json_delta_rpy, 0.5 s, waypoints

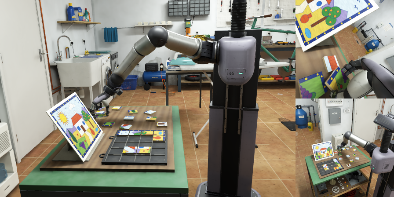R 316 -622 862, 0 0 -100, 55 -84 0, 46, tips 13 9 105, 20 67 106, 5 67 105, -8 34 49. Base. Camera 1337 -6 1266, -91 -32 -27, -33 94 -4

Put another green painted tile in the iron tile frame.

{"arm": {"position": {"x": 52.9, "y": 143.3, "z": 4.0}, "rotation": {"roll": -0.3, "pitch": -0.1, "yaw": 25.5}, "grip": 0.38, "thumb": {"thumb_x": 0.0, "thumb_y": 13.0, "thumb_z": -1.0}, "index": {"index_x": -0.4, "index_y": -5.4, "index_z": -0.4}, "middle": {"middle_x": -0.1, "middle_y": -6.4, "middle_z": -1.5}, "ring": {"ring_x": 0.0, "ring_y": 0.8, "ring_z": -0.5}}}
